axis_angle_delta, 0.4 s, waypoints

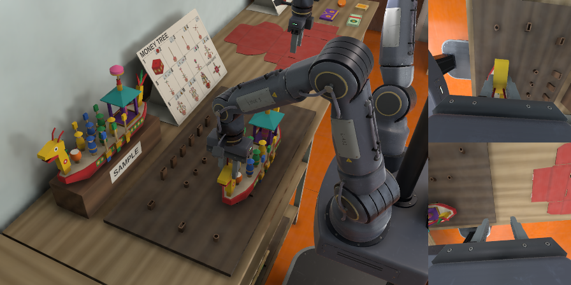R 426 -425 1025, 2 0 -100, 0 -100 0, 48. L 406 186 940, 0 -1 -100, 100 0 0, 26. Base. Camera 81 943 1746, 33 -68 -65, -90 -44 0

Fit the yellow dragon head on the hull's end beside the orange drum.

right position: 0.0 0.0 0.0
left position: 0.0 0.0 -0.1; rotation: -0.87 -0.24 -0.44 0.1; gripper: 3.5
base: 0.0 0.0 0.0
